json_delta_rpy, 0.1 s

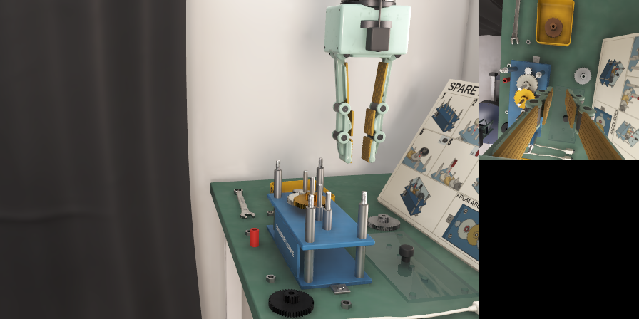R 670 -705 166, -1 2 -100, -2 -100 -2, 29. Base. Camera -143 -348 370, 95 -17 -25, -18 -98 0

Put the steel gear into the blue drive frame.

{"arm": {"position": {"x": 7.7, "y": -17.8, "z": -18.4}}}
